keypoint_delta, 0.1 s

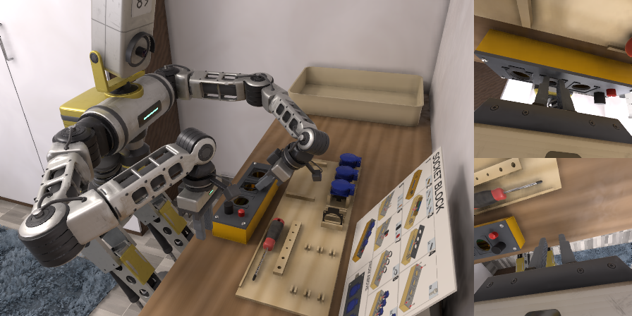R -93 576 663, 0 100 0, -40 0 -92, 24. L 47 631 914, -60 76 25, -39 0 -92, 16. Base. Camera 707, -2 51 86, 100 4 0

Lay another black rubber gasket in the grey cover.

R500500500 L500500500492500482508500519 B500500500
